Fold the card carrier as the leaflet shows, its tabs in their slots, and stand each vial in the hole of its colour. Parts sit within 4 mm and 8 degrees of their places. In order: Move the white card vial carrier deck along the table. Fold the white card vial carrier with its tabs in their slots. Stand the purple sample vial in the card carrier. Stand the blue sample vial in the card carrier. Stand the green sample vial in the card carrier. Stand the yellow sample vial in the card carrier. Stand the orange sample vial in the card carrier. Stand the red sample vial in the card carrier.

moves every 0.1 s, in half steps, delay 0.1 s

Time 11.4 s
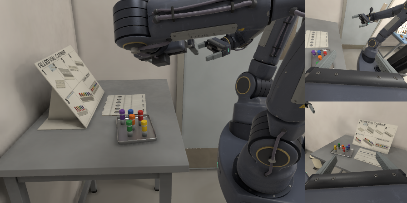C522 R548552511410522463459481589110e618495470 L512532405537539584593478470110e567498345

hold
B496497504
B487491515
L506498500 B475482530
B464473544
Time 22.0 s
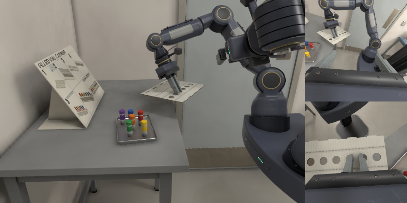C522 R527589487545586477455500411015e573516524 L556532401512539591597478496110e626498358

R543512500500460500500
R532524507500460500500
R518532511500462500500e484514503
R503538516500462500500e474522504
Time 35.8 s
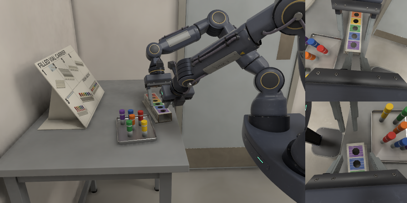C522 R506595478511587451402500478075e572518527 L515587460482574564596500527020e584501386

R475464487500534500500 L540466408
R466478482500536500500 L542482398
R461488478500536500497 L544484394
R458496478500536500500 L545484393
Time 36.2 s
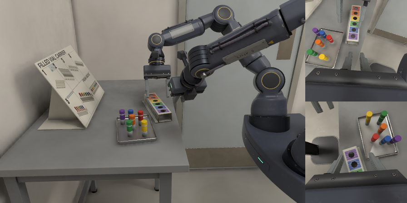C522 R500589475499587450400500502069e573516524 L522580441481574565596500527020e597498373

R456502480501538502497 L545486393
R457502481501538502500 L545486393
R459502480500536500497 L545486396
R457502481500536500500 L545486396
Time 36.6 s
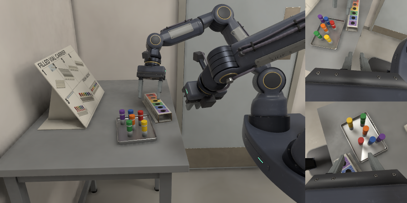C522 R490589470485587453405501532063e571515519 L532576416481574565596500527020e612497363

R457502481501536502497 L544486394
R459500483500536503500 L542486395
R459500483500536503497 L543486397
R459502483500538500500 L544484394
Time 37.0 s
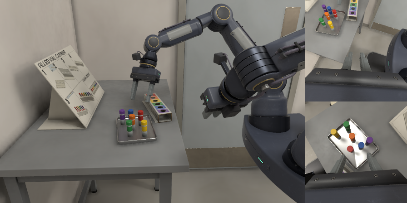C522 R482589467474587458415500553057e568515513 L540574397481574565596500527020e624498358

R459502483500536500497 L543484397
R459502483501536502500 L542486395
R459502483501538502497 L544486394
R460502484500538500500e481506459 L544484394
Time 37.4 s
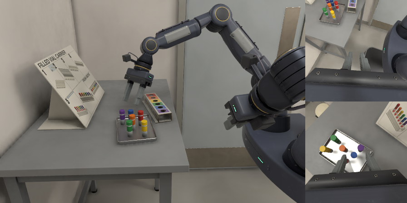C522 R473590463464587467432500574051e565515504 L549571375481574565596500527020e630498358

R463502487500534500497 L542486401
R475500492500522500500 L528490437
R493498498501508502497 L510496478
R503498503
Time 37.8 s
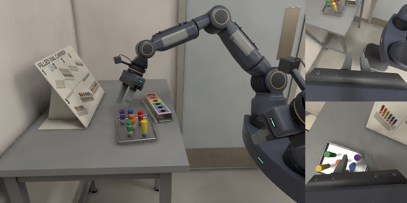C522 R466591460458587474448500586045e562516499 L556568359481574565596500527020e630498359

R504500502498500501497
hold
R501498502500500500496
hold
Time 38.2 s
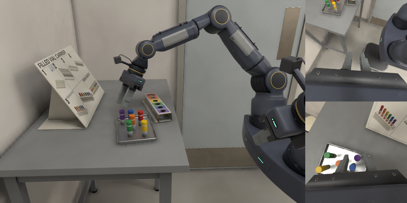C522 R466591460458587474448500586038e562516499 L556568359482574564596500527020e630498359

hold
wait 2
L503500503
R503498503 L501500504
hold
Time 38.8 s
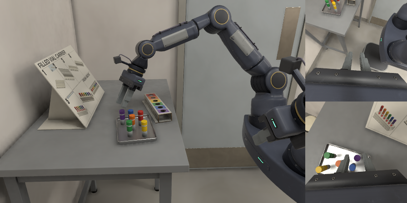C522 R466591461458587475448500586038e562516499 L556569359482574564596500527020e630498359

hold
hold
R501512502
R501526504
R501538504
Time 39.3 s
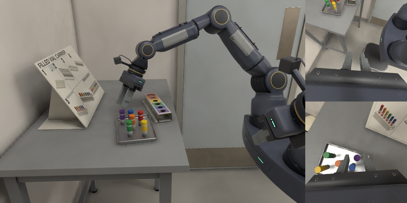C522 R466593461458587475448500586038e561516499 L556569359482574564596500527020e630498359

R501538502500500500481
R503526500
R503512500
hold
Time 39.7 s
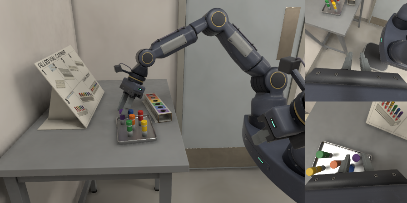C522 R466599461458587475448500586022e560518499 L555569359482574564596500527020e630498359

hold
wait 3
R503456500500498500490
R506412500500494500490
R515388503498488501490
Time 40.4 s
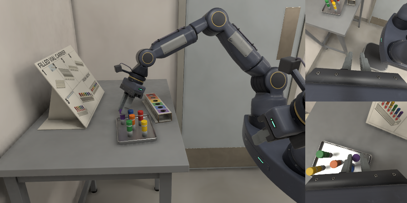C522 R466594461458587474448500585022e562516499 L555569359482574564596500527020e630498359

R532402510500482500500
R561434519500480500500
R589466527500480500500e567464551
R604490532499480498500
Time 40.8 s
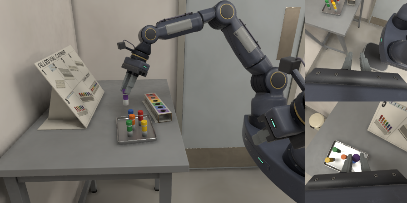C522 R478576464461587469436499577021e573508506 L555569359482574565596500527020e630498359

R608500534499480498500
R607508532500480500500
R605516531502480499500
R585544525500482497500
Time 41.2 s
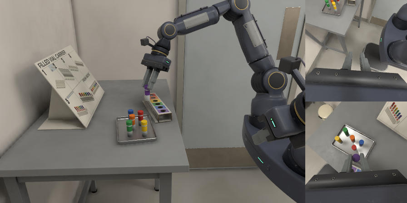C522 R497577470465587464427499568021e590502515 L556568359482574564596500527020e630498359

R558568516499484498500
R529554509
R511520504
hold
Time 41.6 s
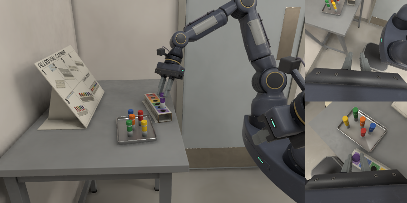C522 R507587473469587461421500562021e592503517 L555569359482574564596500527020e630498359

hold
R504506502
R504514502
R504518502
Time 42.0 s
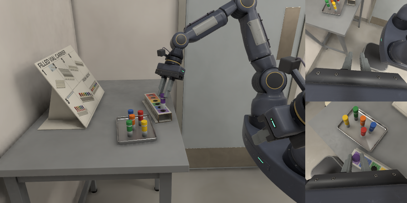C522 R507588473469587461421500562021e592503517 L555569359482574564596500527020e630498359

R503522500
R503530500
R503538500
R501536502
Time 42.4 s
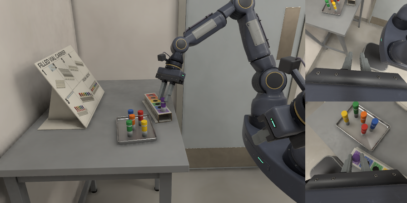C522 R507594473469587461421500562021e589504518 L556569359482574564596500527020e630498359

R501528502
R503516500
R503508500500500500514
R501502502500500500507
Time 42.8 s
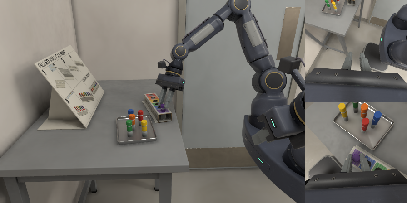C522 R507599473469587461421500562021e587505518 L555569359482574564596500527020e630498359

R501500502
hold
hold
hold
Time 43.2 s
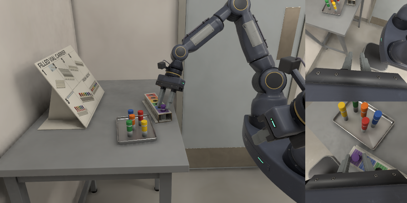C522 R507600473469587461421500562028e587505518 L556569359482574564596500527020e630498359

hold
hold
R495458497500496500500
R481424493500492500500
R452436481501482502500
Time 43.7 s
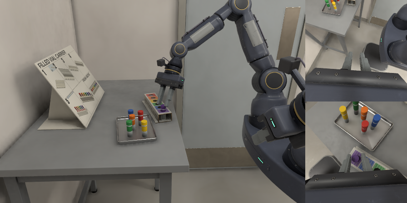C522 R505592472470587460420500560028e589504517 L556568359482574564596500527020e630498359

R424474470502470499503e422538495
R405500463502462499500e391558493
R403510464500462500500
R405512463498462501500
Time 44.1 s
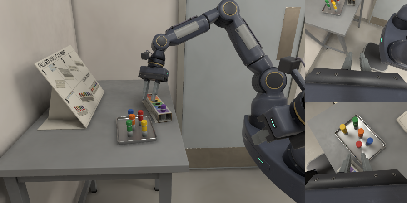C522 R485590464483587454406501535031e569514515 L555569359482574564596500527020e630498359

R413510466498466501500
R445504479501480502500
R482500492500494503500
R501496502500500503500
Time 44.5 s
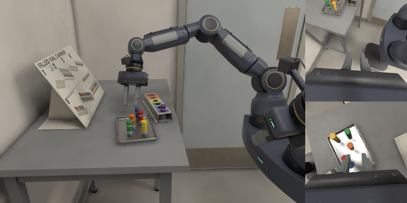C522 R475591460489587453403500523031e556525509 L555569359482574564596500527020e630498359

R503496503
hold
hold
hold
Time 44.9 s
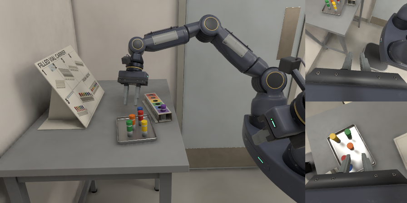C522 R475591460489587453403500523031e556525509 L555569359482574564596500527020e630498359

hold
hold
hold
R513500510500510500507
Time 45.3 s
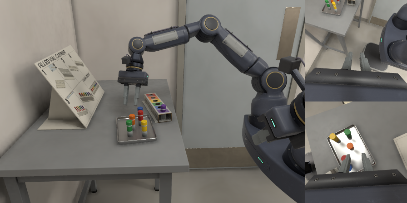C522 R475591460489587453403500523031e556525510 L555569359482574564596500527020e630498359

R526500518500522500500
R531498524500528500500
R529498522500526500500
R528498521500526500500
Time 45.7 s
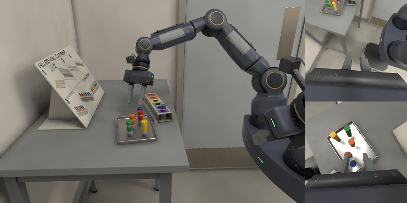C522 R480591464481587455408500540038e564518512 L556568359482574564596500527020e630498359

R527498519500526500500
R519498513500516500500
hold
hold
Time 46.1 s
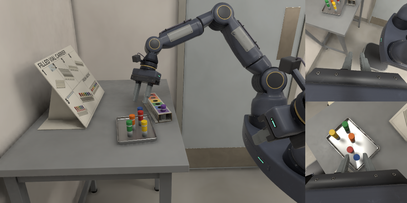C522 R484591467475587458414500550038e569514513 L556569359482574564596500527020e630498359

hold
R500510500
R499524498
R499536498
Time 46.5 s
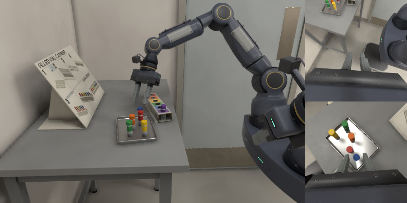C522 R484594467476587458414500550038e568515513 L556569359482574564596500527020e630498359

R502536499500500500481
R503524500
R503514500
hold
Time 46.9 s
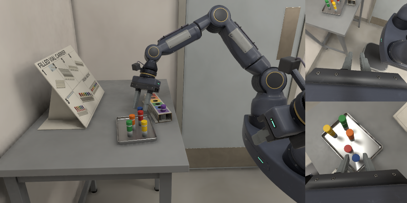C522 R483600467476587458414500550026e566516513 L556569359482574564596500527020e630498359

hold
hold
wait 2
R501456502500502500490
R501416502500506500490
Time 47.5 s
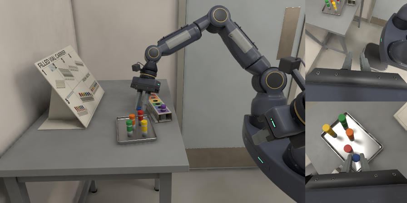C522 R484599467476587458414500550021e567515513 L555569359482574564596500527020e630498359

R508394503500510500490e540468497
R519406513500512500500
R541434533500514500500
R564464550500514500500
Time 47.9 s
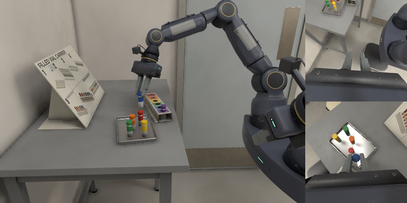C522 R486579468472587460417500556021e577508513 L556569359482574564596500527020e630498359

R579490559500516500500
R577514556500514500500
R559546544500512500500
R538568528502510499500
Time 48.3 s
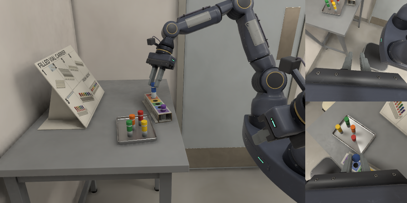C522 R501579480468587463424499565021e593502518 L556568359482574564596500527020e630498359

R520552514
R507518505
hold
hold
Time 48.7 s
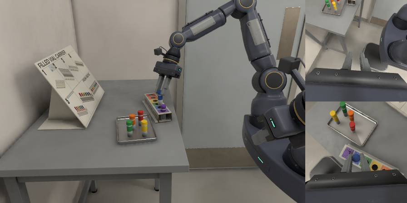C522 R504588482467588465426500568021e593503518 L555569359482574564596500527020e630498359

R503504500
R504512502
R504518502
R503522500
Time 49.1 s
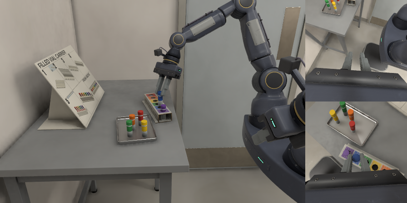C522 R504590482467588465426500568021e592503518 L555569359482574564596500527020e630498359

R503530500
R503538500
R501536502
R500528500
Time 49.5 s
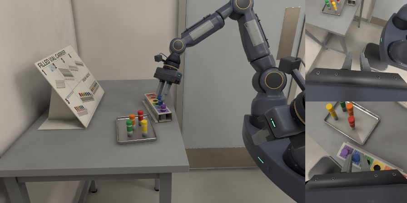C522 R505596482467588465426500568021e588504519 L555569359482574564596500527020e630498359

R503518500
R503508500500502500514
R501500502498502501508
hold
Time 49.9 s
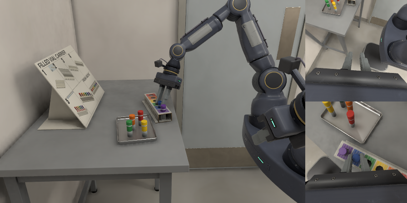C522 R504600482467588465427500568023e587505519 L556569359482574564596500527020e630498359

hold
hold
hold
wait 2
R499460496500498500500
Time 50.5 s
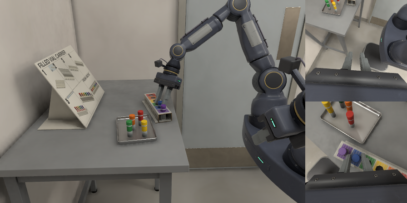C522 R504600483466587465427500568029e587505519 L556569359482574564596500527020e630498359

R493426485500496500500
R478432459500490500500
R461468433500482500509
R450494419500478500500e432528482
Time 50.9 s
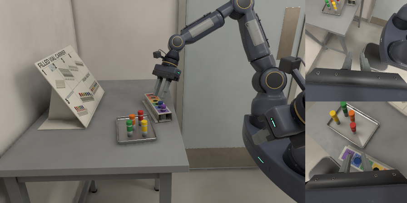C522 R500589474469587462422500563029e586504516 L556568359482574564596500527020e630498359

R447502416500478500500
R450504417497480500500
R450504414498478501500
R448504415498478501500
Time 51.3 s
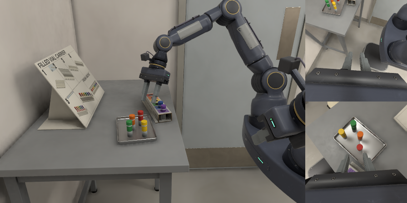C522 R490589459475587458414501552038e571512510 L555568359482574564596500527020e630498359

R448506415498478501500
R448506415498478501500
R454504421498480501500
R471502451498488501500
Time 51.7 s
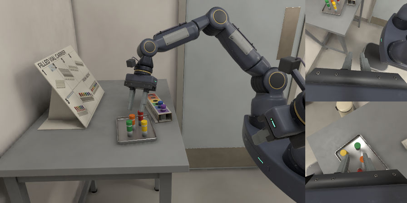C522 R478591441482587454407501537038e556522499 L555569359482574564596500527020e630498359

R491500484
hold
hold
R500510503
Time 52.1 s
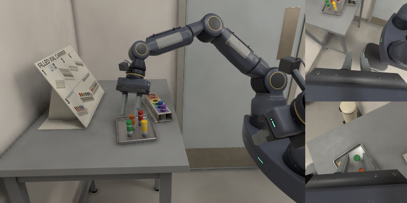C522 R476591437484587453406500534038e555523497 L556569359482574564596500527020e630498359

R498524501
R501536502
R501538502500500500481
R501526502
